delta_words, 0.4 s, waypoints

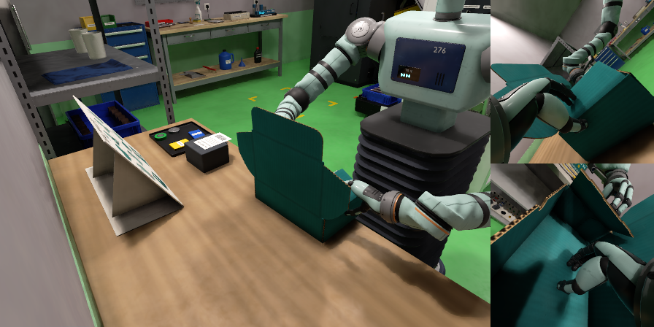R 125 540 685, 0 100 0, 42 0 -91, 31, tips 13 16 105, 18 60 106, 4 60 105. L 210 465 571, -45 78 44, 55 63 -54, 41, tips 12 -13 104, 18 -68 106, 3 -66 105. Base. Camera 1355, -2 52 86, 100 4 0

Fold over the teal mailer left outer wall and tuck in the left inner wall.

R left 1 down 11 away 2 tipaway 0 close 15t500507499i500497500m500500500 L left 1 down 5 away 1 tipnear 1 tipright 1 close 1t500500500i500502500m500499500 B500500500
